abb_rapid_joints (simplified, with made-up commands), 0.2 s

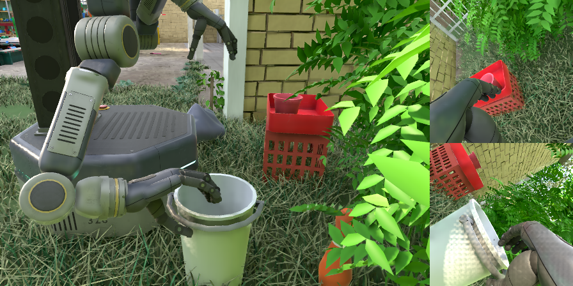R joints 93 15 14 31 54 -102 -166, 238 -422 217, 72 -3 -70, 60 54 59, 56, tips 15 11 124, 21 82 125, 4 83 125, -12 83 122, -28 86 109. L joints -36 1 -29 119 -33 -100 53, 296 -17 452, 0 0 -100, -100 0 0, 96, tips 15 12 123, 21 -106 124, 4 -106 125, -13 -107 122, -28 -104 102. Torso joints 173. Camera 224 -860 530, 9 92 -37, 100 -9 1
T_ROB_R: MoveAbsJ [93.5,14.8,13.8,30.6,54.5,-102.4,-165.9], v10, fine, tool0;
T_ROB_R: g_MoveTo 56.3;
T_ROB_R: Set_thumb [14.6,11.2,124.2];
T_ROB_R: Set_index [21.0,82.3,125.3];
T_ROB_R: Set_middle [4.0,82.8,125.3];
T_ROB_R: Set_ring [-12.4,83.3,121.7];
T_ROB_R: Set_little [-27.5,85.6,109.0];
T_ROB_L: MoveAbsJ [-36.0,1.0,-28.5,118.8,-33.0,-100.0,52.9], v10, fine, tool0;
T_ROB_L: g_MoveTo 96.0;
T_ROB_L: Set_thumb [15.0,12.0,123.1];
T_ROB_L: Set_index [21.1,-105.7,124.2];
T_ROB_L: Set_middle [4.0,-106.2,125.3];
T_ROB_L: Set_ring [-12.6,-106.9,121.5];
T_ROB_L: Set_little [-28.1,-104.4,102.2];
Set_torso [173.2];

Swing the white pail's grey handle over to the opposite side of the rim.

T_ROB_R: MoveAbsJ [91.0,11.4,13.5,39.6,55.7,-103.6,-162.5], v200, fine, tool0;
T_ROB_R: g_MoveTo 56.4;
T_ROB_R: Set_thumb [14.5,11.3,124.4];
T_ROB_R: Set_index [21.0,82.9,125.2];
T_ROB_R: Set_middle [4.1,82.5,124.9];
T_ROB_R: Set_ring [-12.5,82.7,121.7];
T_ROB_R: Set_little [-27.5,86.0,108.7];
